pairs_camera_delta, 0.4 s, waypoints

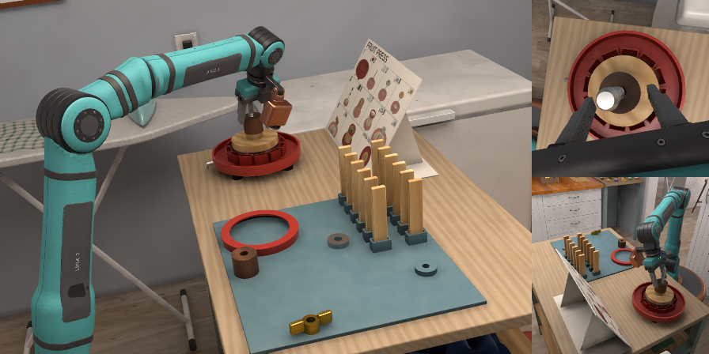R -33 -170 1913, -12 69 71, 83 -32 45, 70. Base. Camera 820, -11 -90 -43

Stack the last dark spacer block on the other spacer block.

position x=+18 y=+19 z=-91 rotation rx=+0.1 ry=+0.4 rz=+0.2
